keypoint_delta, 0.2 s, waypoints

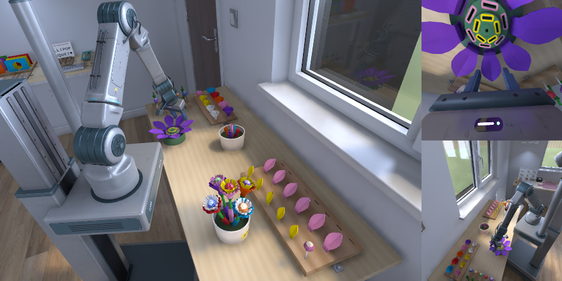R -209 651 1108, 16 93 34, -90 -1 44, 50. Base. Camera 704, -5 59 81, 100 9 0

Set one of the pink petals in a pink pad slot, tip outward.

R501475499 B500500500
